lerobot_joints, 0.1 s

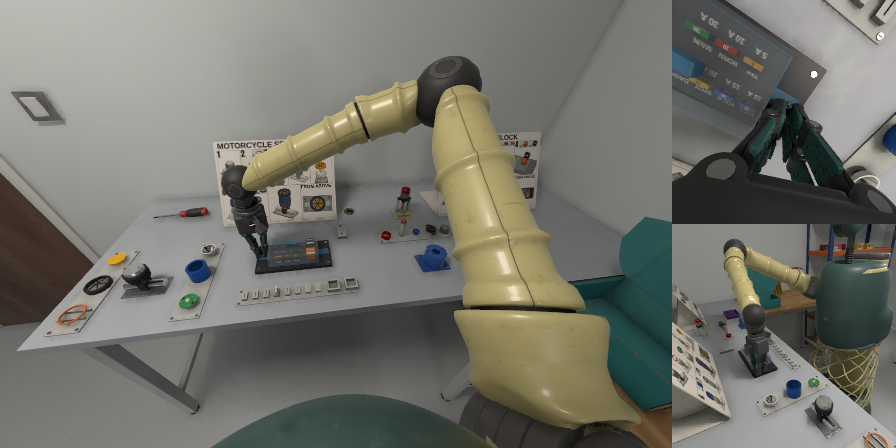R joints 121 21 57 106 114 64 69, 679 23 32, 0 0 -100, -3 100 0, 9. Torso joints 495. Base. Head -20 39. Camera 131 -30 534, 73 -27 -63, -34 -94 0
{"j1.pos": 120.9, "j2.pos": 21.1, "j3.pos": 56.8, "j4.pos": 106.5, "j5.pos": 114.4, "j6.pos": 64.2, "j7.pos": 69.5, "grip.pos": 8, "t1.pos": 494.7, "forward.pos": 0.0, "left.pos": 0.0, "turn_left.pos": 0.0, "pan.pos": -20.0, "tilt.pos": 39.0}

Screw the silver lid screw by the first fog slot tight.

{"j1.pos": 121.0, "j2.pos": 21.2, "j3.pos": 56.8, "j4.pos": 106.7, "j5.pos": 114.4, "j6.pos": 64.2, "j7.pos": 69.4, "grip.pos": 20, "t1.pos": 494.5, "forward.pos": 0.0, "left.pos": 0.0, "turn_left.pos": 0.0, "pan.pos": -20.0, "tilt.pos": 39.0}
